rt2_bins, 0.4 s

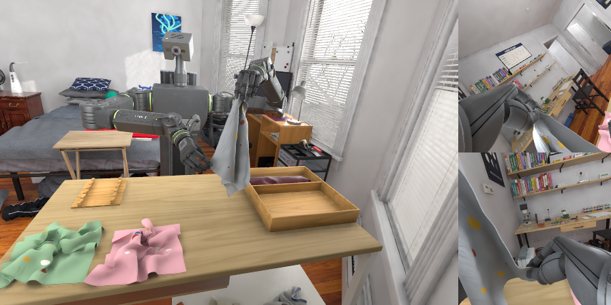R 634 55 196, 34 74 -58, 93 -33 13, 0, tips 12 34 105, 18 42 105, 3 38 105, -11 39 102, -24 40 92. L 626 136 405, 50 -35 -79, -67 43 -61, 0, tips 15 -43 101, 19 -51 107, 3 -41 103, -11 -39 102, -23 -41 92. Base. Camera 1273 -71 499, -89 26 -37, 25 96 8

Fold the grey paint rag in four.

0 118 109 136 96 122 138 255 128 128 128 128 128 128 128 128 128 128 128 128 128 128 128 124 137 116 118 136 135 255 128 128 128 128 128 128 128 128 128 128 128 128 128 128 128 128 128 128
